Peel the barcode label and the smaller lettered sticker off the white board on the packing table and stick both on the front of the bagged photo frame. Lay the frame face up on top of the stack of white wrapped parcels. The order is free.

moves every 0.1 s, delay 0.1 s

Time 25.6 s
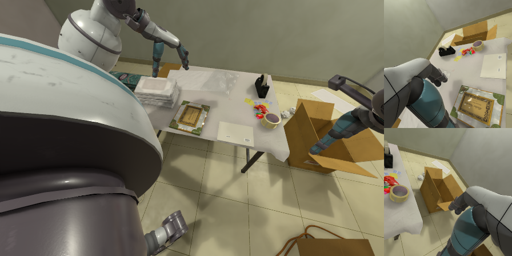C553 R604583302500600500588500548119t521486652i530630654m506630655e626557186 L477571381500600500412500453119t521513652i530370654m506370654e374588334

hold
Li499500500m500502500
Li497500500m500524498
Li494500500m500554482
Li493500499m502568454
Lm503551448
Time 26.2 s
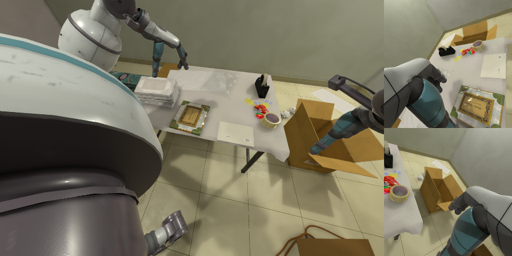C553 R604583302500600500588500548119t521486652i530630654m506630655e626557186 L477571381500600500412500453103t521514652i526371653m505409646e374588334

Lm502523461
Lm501506483
Lm500502492
Li499501500m500500494
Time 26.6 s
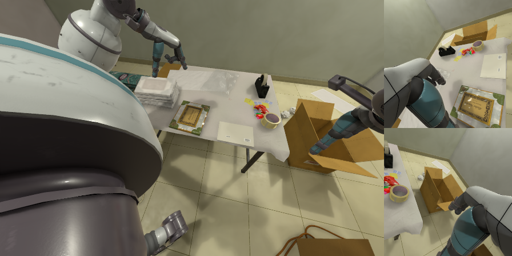C553 R604583302500600500588500548119t521486652i530630654m506630655e626557186 L477571381500600500412500453083t521514652i522375654m508445599e374588334

L503502499500501500500t500497501i499504500
L508506497499502500500t500493501i499507500
L516513494498503500500t500490501i500507499
L526520490498505500500t500489501i500507499
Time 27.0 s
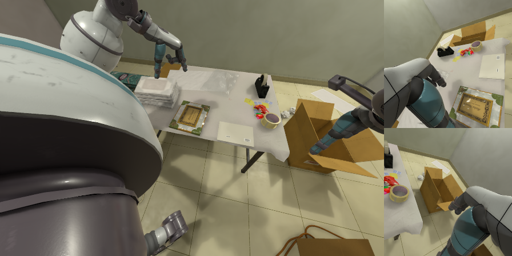C553 R604583302500600500588500548119t521486652i530630654m506630655e626557186 L480572380500600499411499455075t522509653i521382656m508445593e374588334

L534526487498508499500t500490500i500507499
L539529485497509499500t500490500i500508500
L541531485496509499500t500489500i500510497
L542532485496509499500t500490499i501511491
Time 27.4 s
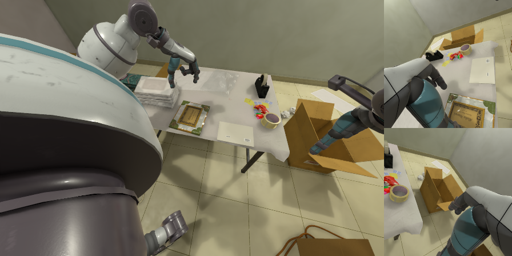C553 R604583302500600500588500548119t521486652i530630654m506630655e626557186 L492582375500600496407498463059t522498653i521391655m508445593e376587338

L542532484496509499500t500490494i502511486
L542532484497509498500t501489487i503509483
L542532484497509498500t502489483i501503492
L542532484496509498500t501495489i501503494e516480525
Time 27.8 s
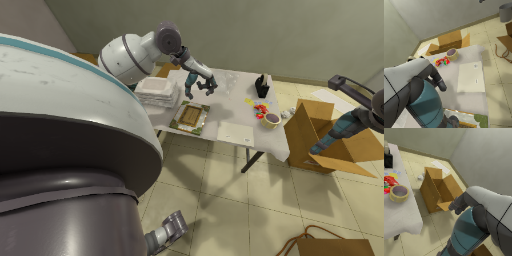C553 R604583302500600500588500548119t521486652i530630654m506630655e626557186 L511597368499599490403496477035t522482645i524407638m508445593e380582346

L542532484496509498500t501495491i500502498
L543532483496509498500t500498499i500502499
L540529484497509498500t501492498i501506498m500500497
L536526486497508498500t500499499i500501500m501500500
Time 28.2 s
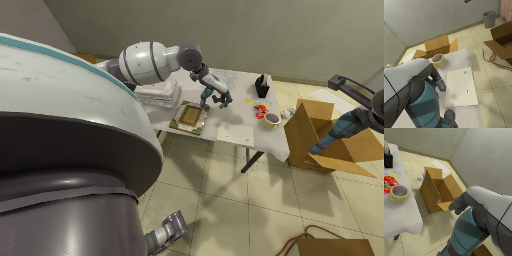C553 R604583302500600500588500548119t521486652i530630654m506630655e626557186 L528610361497599484401496490028t524476635i524409635m508445593e389571358

L532523488497507498500t500499499i500503499m501500500
L525518491498505498500t500502499i499497501m500500502
L517512494499503499500t500501499i500498500
L512509495499502499500
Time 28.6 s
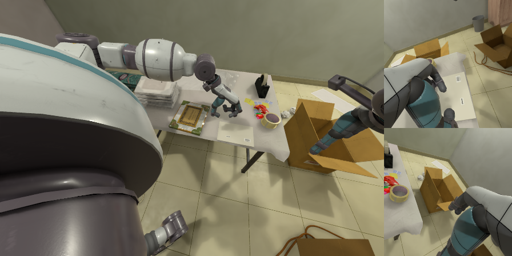C553 R604583302500600500588500548119t521486652i530630654m506630655e625557186 L539619356496598482400496500025t524474634i525411635m509445593e401552371

L511507496499502499500
L510508497499502499500
L511508497498502499500
L511509496498502499500
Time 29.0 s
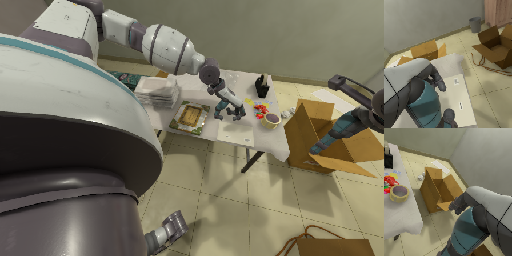C553 R604583302500600500588500548119t521486652i530630654m506630655e626557186 L543622355496598481400496502027t524474633i525409635m508445593e414527378

L513509496499503499500e534472507
L519514493499504499500e547470508
L526519490498505500500e557476509
L529523489497506500500e558489508
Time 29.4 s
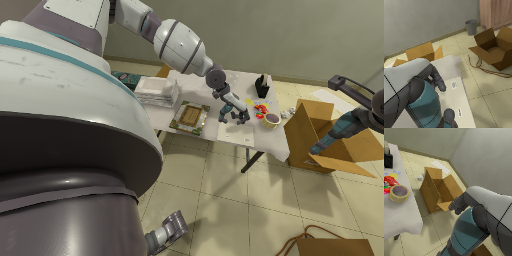C553 R605583302500600500588499548119t521486652i530630654m506630655e626557186 L550626353496598479400497507027t524475633i525409635m508445593e430514381

L530524489497507499500e551503507
L530524489497507499500e545514506
L530525490497506499500
L531527491498505499500
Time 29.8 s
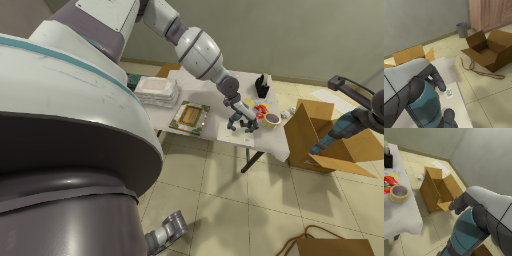C553 R605583302500600500588499548119t521486652i530630654m506630655e626557185 L563637347493597475402497518027t524475633i525409635m508445593e452513384

L527527493498504499500
L520523496
L511516500
L504507501
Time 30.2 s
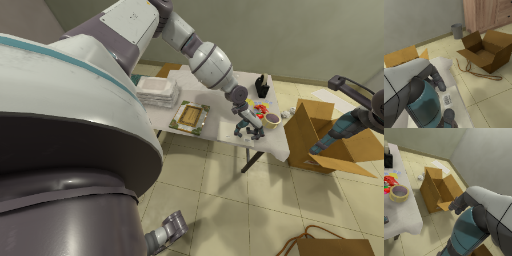C553 R604583302500600500588500548119t521486652i530630654m506630655e625557185 L573648344492596473403498523027t524475633i525409635m508445593e465525386

hold
hold
L500500500
L501501499
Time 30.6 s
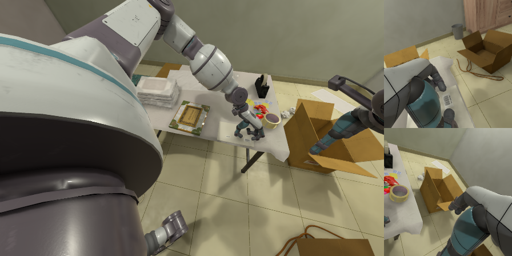C553 R605583302500600500588500548119t521486652i530630654m506630655e626557186 L574649344492596473403499522027t524475633i525409635m508445593e467526386

L502502498500501499500
L503503498
L503504498
L504504498501500500500
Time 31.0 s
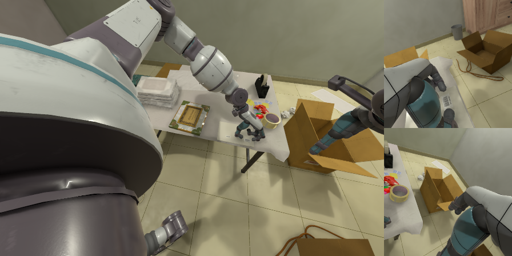C553 R604583302500600500588500548119t521486652i530630654m506630655e626557186 L575650343493596473403499523027t524475633i525409635m508445593e467527386

L504504499
L504504500
L503505500
L502506500
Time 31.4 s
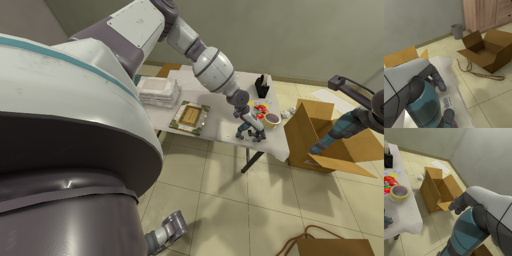C553 R604583302500600500588500548119t521486652i530630654m506630655e626557186 L577652343493596474403499523027t524475633i525409635m508445593e470528386

L502506500
L503505500
L499500500
hold
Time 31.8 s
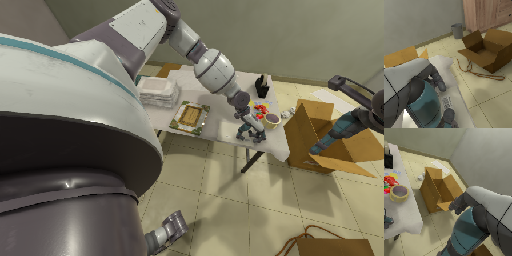C553 R605583302500600500588500548119t521486652i530630654m506630655e626557186 L578653343493596474403499523026t524475633i525410634m508445593e471529386

Li499499501
hold
L500500500
Li500500501
hold
L500502500
hold
L500503500
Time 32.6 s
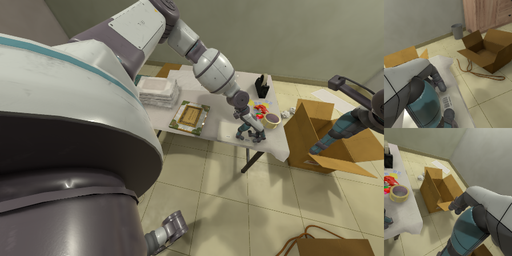C553 R605583302500600500588500548119t521486652i530630654m506630655e626557186 L577653343493596474403499523026t524475633i525410635m508445593e470529386

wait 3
Li499498501
hold
hold
Lt500497500i500502500
Lt500495500i500505500
L500503500
Lt500496500i501505500
L500503500t500502500i501504500
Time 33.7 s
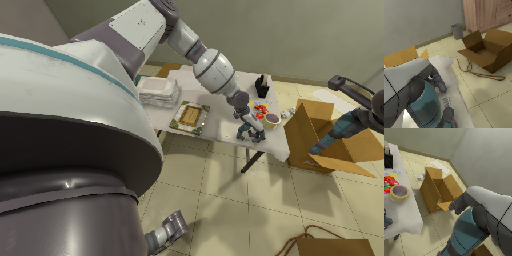C553 R605583302500600500588500548119t521486652i530630654m506630655e626557186 L577653343493596474403499523022t524472633i525413635m508445593e471529386

Li501504500
L500503500i500504501
Li500504501
Li500501501
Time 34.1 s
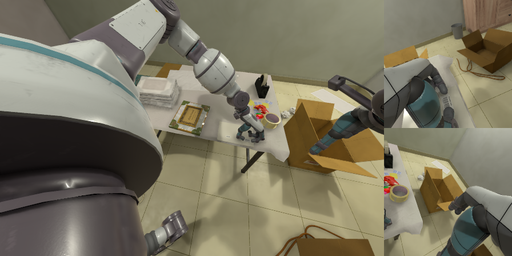C553 R605583302500600500588500548119t521486652i530630654m506630655e626557186 L577653343493596474403499523020t525472632i526419634m508445593e471529386

Lt500499501i500501500m500500499
Lt500496500i500502499m500500496
L499504500t500495499i500504498
Lm500500496
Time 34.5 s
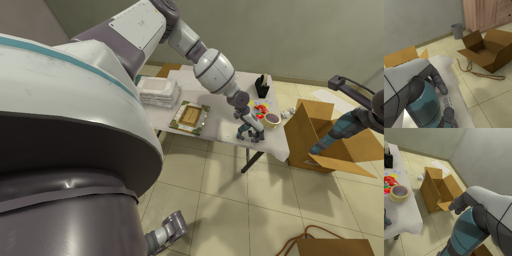C553 R605583302500600500588500548119t521486652i530630654m506630655e626557186 L577653343493596474403499523019t525472633i526419635m508445591e471529386

Lt500497499m500500496
Lm500500496
hold
Lm500500496
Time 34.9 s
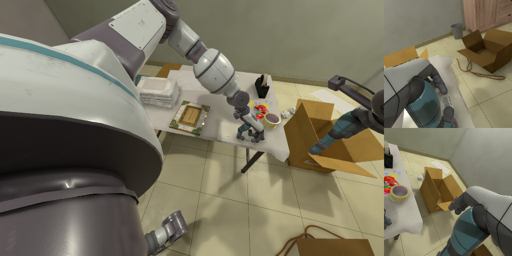C553 R605583302500600500588500548119t521486652i530630654m506630655e626557186 L577653343493596474403499523018t525471633i526418635m508445586e471529386

L500501500
Lm500500496
L500502500
L500501500m500500496
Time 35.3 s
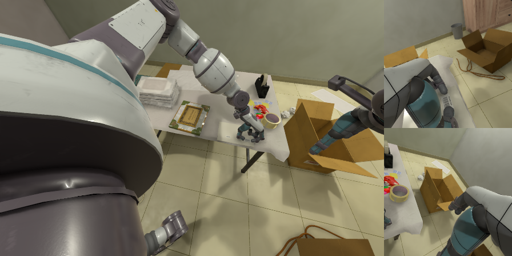C553 R604583302500600500588500548119t521486652i530630654m506630655e626557186 L577653343493596474403499523018t525470633i526418635m508445583e471529386

hold
L500500500
hold
L500499500t499499499i501505498m500499500
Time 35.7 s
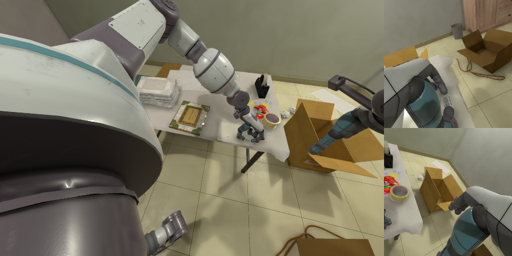C553 R604583302500600500588500548119t521486652i530630654m506630655e626557186 L577653343493596474403499523018t525470633i526418635m508445579e471529386

Lt499501499i501504499
L500498500i501503499m500500502
Lm500501503
L500499500t499498499i500503499m500501504
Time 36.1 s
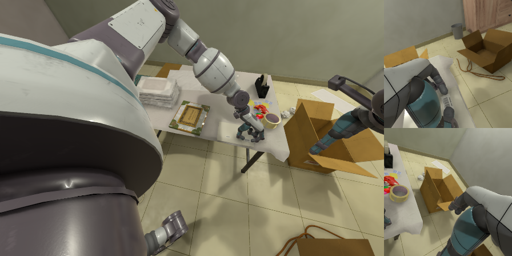C553 R604583302500600500588500548119t521486652i530630654m506630655e626557186 L577652343493596474403499523019t524472633i526419635m508445580e470529386

L500499500
hold
L500499500t500498500m500500501
hold
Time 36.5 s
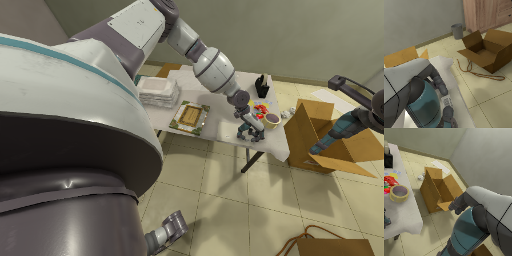C553 R604583302500600500588500548119t521486652i530630654m506630655e626557186 L577652343493596474403499523016t524470632i526421634m508445583e470528386

Li500502500
hold
Lt500499500
Lt500498500i500502500
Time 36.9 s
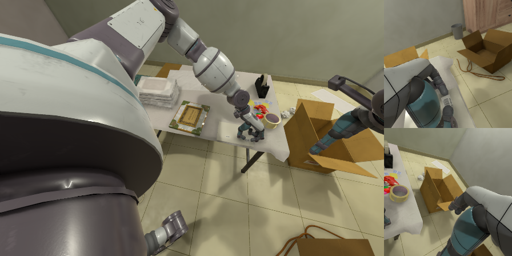C553 R604583302500600500588500548119t521486652i530630654m506630655e626557186 L577652343493596474403499523014t524469632i526423634m508445583e470528386

hold
hold
L500500500t500498500i500502499
Lm500500499
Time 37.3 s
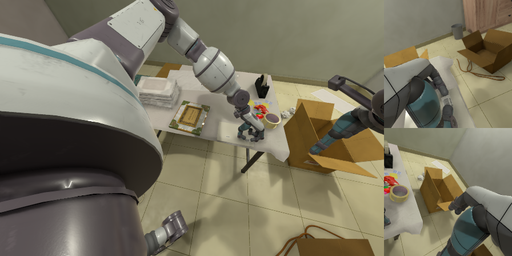C553 R605583302500600500588500548119t521486652i530630654m506630655e626557186 L577651343493596474403499523012t524467632i526423635m508445583e470528386

L500500499t500498500i500503499
Lt500498500
Lt500498500i500503500
Lt500497500i500503500m500499499
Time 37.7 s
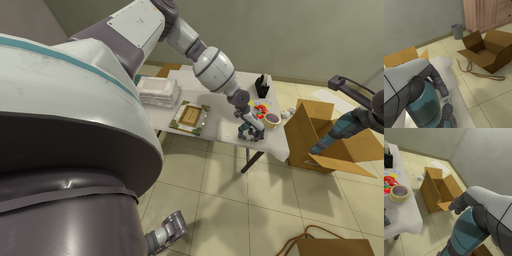C553 R605583302500600500588500548119t521486652i530630654m506630655e626557186 L577651343493596474403499523009t524465632i527426634m508445583e470528386

L500501500t500498500
Lt500498500m500500501
Lt500498500i500502500
Lt500498500i500502500
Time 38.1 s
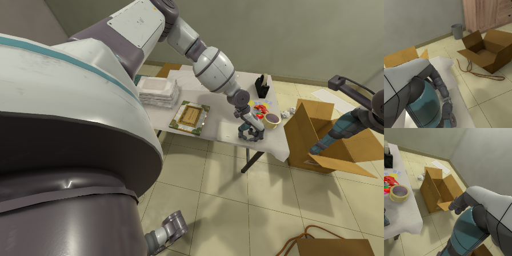C553 R605583302500600500588500548119t521486652i530630654m506630655e626557186 L577651343493596474403499523005t524462632i527429634m508445582e470528386

hold
Li500501501
Lt500499501i500501501
Li500502500
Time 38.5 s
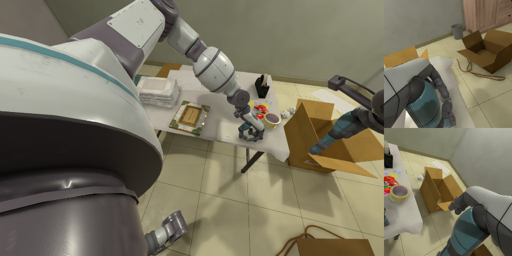C553 R605583302500600500588500548119t521486652i530630654m506630655e626557186 L577651343493596474403499523002t525461632i527430634m508445583e470528386

Lt500498501
Lt500498500i500502500
Li500502500
L500501500t500499500
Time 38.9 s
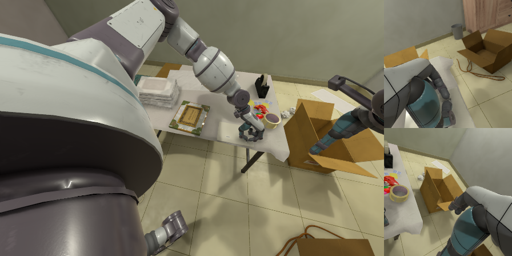C553 R605583302500600500588500548119t521486652i530630654m506630655e626557186 L577651343493596474403499523000t525458632i528432635m508445583e470528386

Lt500498500i500502500
L500501500
Li500502500m500500501
Lt500499500
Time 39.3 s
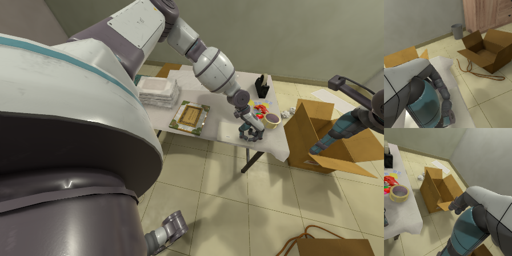C553 R605583302500600500588500548119t521486652i530630654m506630655e626557186 L577651343493596474403499523000t525456632i528434635m508445583e470528386

Lt500499500
Li501502499
Lt500499500
hold
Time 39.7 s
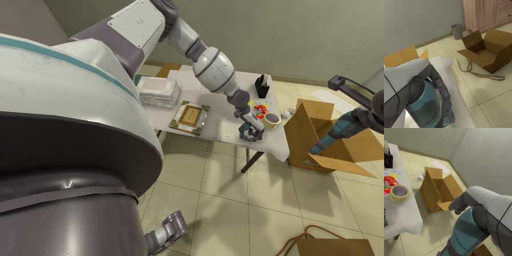C553 R604583302500600500588500548119t521486652i530630654m506630655e626557186 L577651343493596474403499523000t525456632i528435635m508445584e470528386

Lt500499500i500501500
hold
Lt500498500
Li500501500
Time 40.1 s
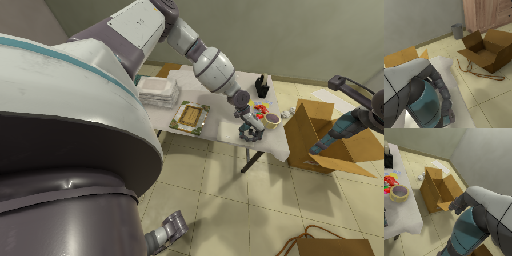C553 R604583302500600500588500548119t521486652i530630654m506630655e626557186 L577651343493596474403499523000t525455632i528436634m508445584e470528386

hold
hold
Lt500498499i500502499
L500499500
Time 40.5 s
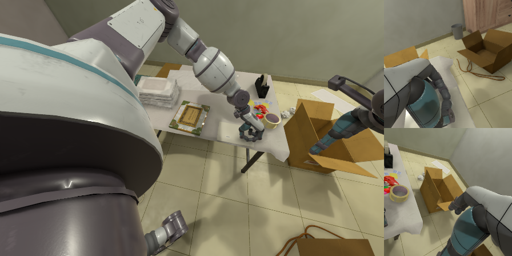C553 R604583302500600500588500548119t521486652i530630654m506630655e626557186 L577651343493596474403499523000t525455633i528436635m508445584e470528386

hold
hold
L500498500
hold
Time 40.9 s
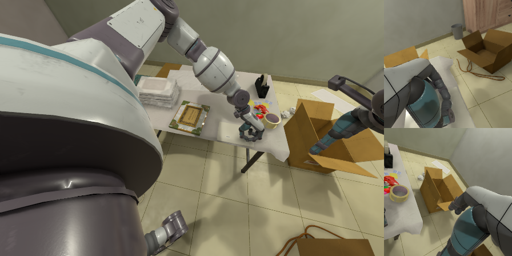C553 R604583302500600500588500548119t521486652i530630654m506630655e626557186 L577651343493596474403499523000t524455633i528437634m508445584e470528386

Lt500498500
L500499500
L500498500
L500497500i500502500
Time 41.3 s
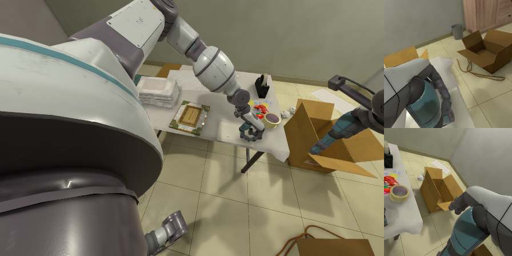C553 R604583302500600500588500548119t521486652i530630654m506630655e626557186 L577651343493596474403499523000t524454633i528437634m508445584e470528386

L500496500t500498499
L501495500
L500493500t500497499
L500492500i500503498m500500499
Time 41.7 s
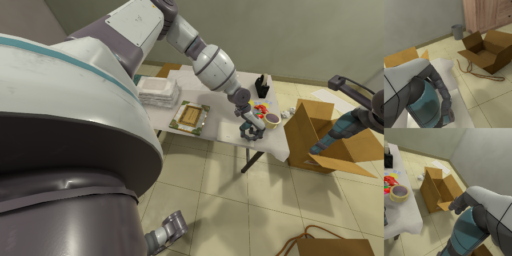C553 R604583302500600500588500548119t521486652i530630654m506630655e626557186 L577649343493596474403499523000t524454633i528437635m508445584e469526386

Lt500498499i500502499
L500498500t500498500
hold
Lm500500501
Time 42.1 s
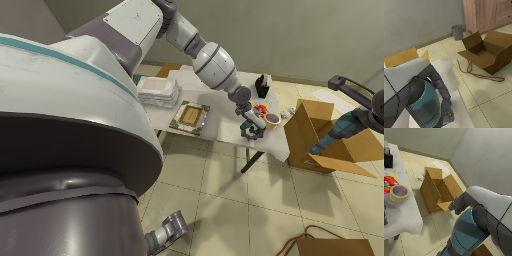C553 R604583302500600500588500548119t521486652i530630654m506630655e626557186 L577647343493596474403499523000t524453633i528437635m508445583e469525386

L499499500t500498499i500503498
L494493502
L487485506
L475478511500501499500
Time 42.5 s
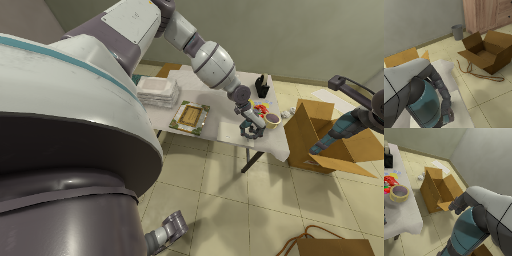C553 R604583302500600500588500548119t521486652i530630654m506630655e625557186 L575645344493596474403499523000t524453633i528437635m508445584e467524386

L465476515499502500500
L455484519499502500500t501497499i501503498m500500499
L451494522500502500500i501504498
L448501522500502500500t501496498m500499497
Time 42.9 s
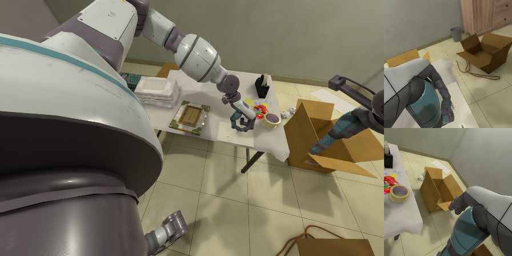C553 R605583302500600501588500548119t521486652i530630654m506630655e626557185 L563637349494596474403500525000t524453633i528437635m508445584e447524386

L448501522499502501500i501505497m500499497
L447501522499502501500t501495498m500499497
L447501523500502501500i501505497m500500498
L448501523500502501500t501494497
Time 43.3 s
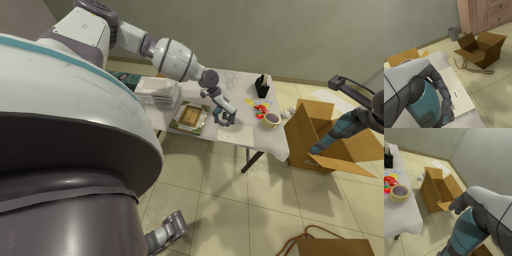C553 R604583302500600500588500548119t521486652i530630654m506630655e626557185 L541637358493596474404501527000t524453633i529437635m508444581e421533381

L448501522499502501500m500500499
L447501522499502501500
L447502523500502501500
L449503522500502501500
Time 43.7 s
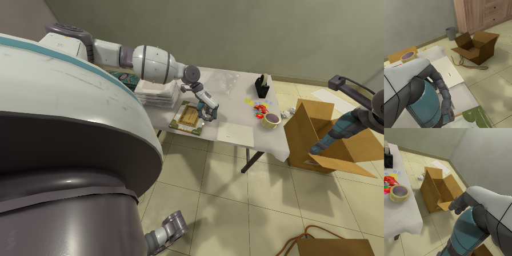C553 R604583302500600500588500548119t521486652i530630654m506630655e626557185 L520637367493596473404502529000t525453633i529437635m508444579e397546369

L453505520500502501500
L464504516e479510482
L475503512e489504490
L487501507
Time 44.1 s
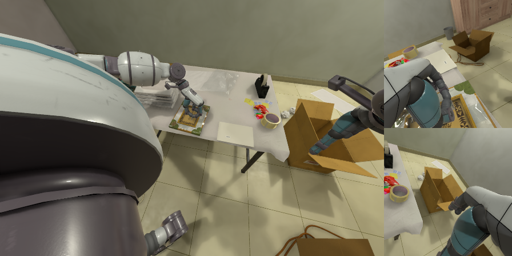C553 R605583302500600500588500548119t521486652i530630654m506630655e626557185 L500639375493596474405502532000t525453633i529437635m508444579e383556358

L495501503500501501500t500496498i500504497
L500500500t500498499i500503498m500500501
Lm500501503
hold
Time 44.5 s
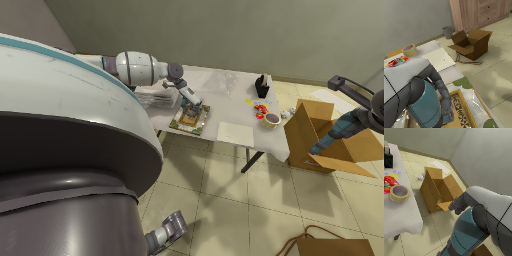C553 R604583302500600500588500548119t521486652i530630654m506630655e626557185 L498639376492596474405501532000t524453633i528437635m508444579e381556357

Lm500501503
L498502501
L495506502
L492508503
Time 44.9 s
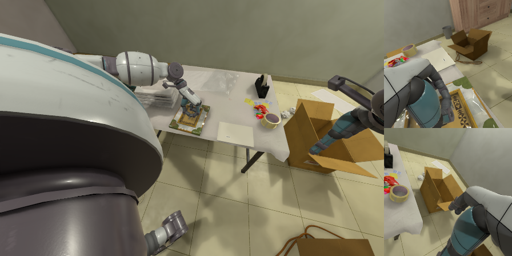C553 R605583302500600500588500548119t521486652i530630654m506630655e626557186 L498639377492596474405501533000t524453633i528437635m508446583e381556357

L492506503
L492505503m500500501
L494504502
L494504502
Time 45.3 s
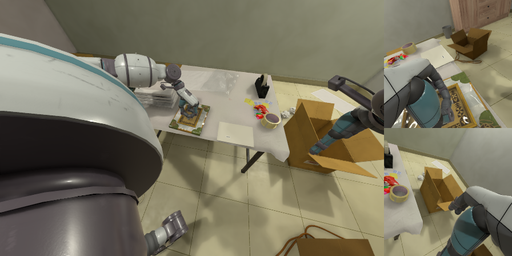C553 R605583302500600500588500548119t521486652i530630654m506630655e626557185 L494642378492596474405501532000t524453633i528437635m508446583e380557355

L495505502
L495505501
L496505501
L497505501
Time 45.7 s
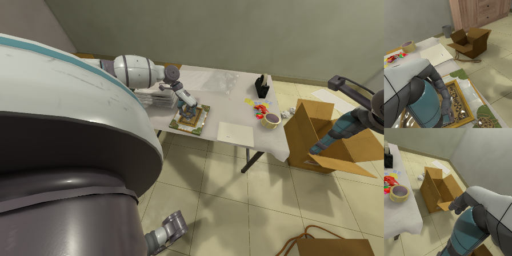C553 R605583302500600500588500548119t521486652i530630654m506630655e626557185 L492644378492596474405501532000t524453633i528437635m508446584e379558354

L498505501
L498506501
L499507500
L500506500
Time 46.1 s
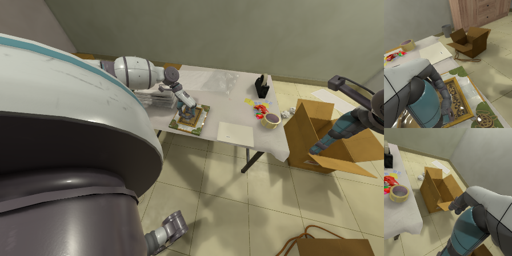C553 R605583302500600500588500548119t521486652i530630654m506630655e626557186 L491646379492596474405501533000t524453633i528437635m508446584e379558354

L500506500
L499506500t500498500i500501500
L499506500t500500501i500500501
Lt500501500i500499500
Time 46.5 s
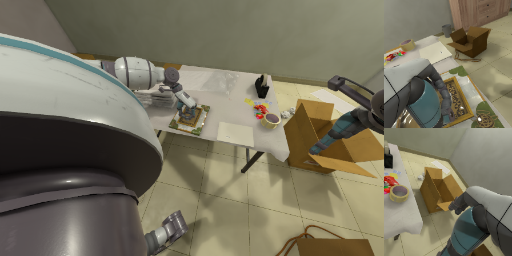C553 R605583302500600501588500548119t521486652i530630654m506630655e626557186 L491647379492596474405501533000t525453632i528437635m508446584e379558355

Li500499500
Lt500502501i500499500
Lt500503502i500499501
Lt499507502i499495501
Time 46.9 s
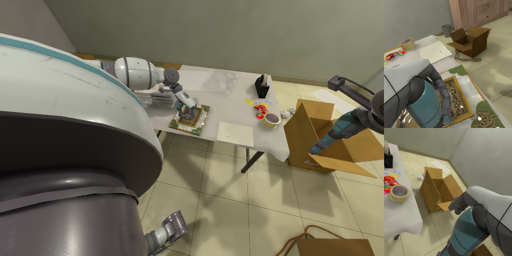C553 R605583302500600500588500548119t521486652i530630654m506630655e626557186 L491647379492596474405501532000t525453631i528436635m508446584e379558355

Lt499513503i498486500m500500504
Lt499517503i498484499m500500507
Lt499519502i498486499m500500507
Lt500517500i499489500m500500505
